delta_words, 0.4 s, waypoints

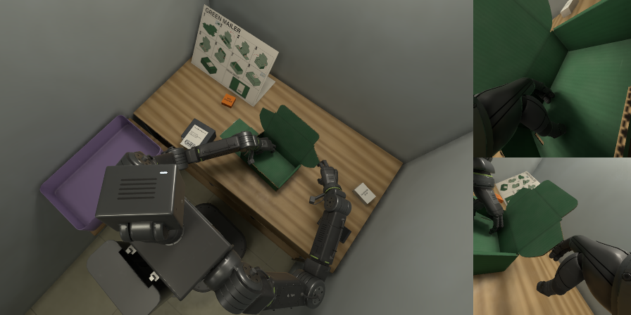R 348 1062 288, 1 93 36, 3 -36 93, 49, tips 13 8 104, 17 68 105, 5 71 105, -8 34 56, -18 33 50. L 138 1189 421, -1 100 4, -97 0 -23, 51, tips 11 -9 105, 19 -76 105, 5 -71 105, -9 -34 55, -18 -32 50. Base. Camera 1223, 1 95 32, 100 -1 0

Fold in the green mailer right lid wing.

R left 47 up 3 near 20 tipaway 5 cw 2 tipright 1 open 2t500500500i503504500m500501500r500500500l500500500 L left 5 down 17 near 1 tipaway 0 open 12t506510501i502499501m500499501r500500500l500500500 B500500501
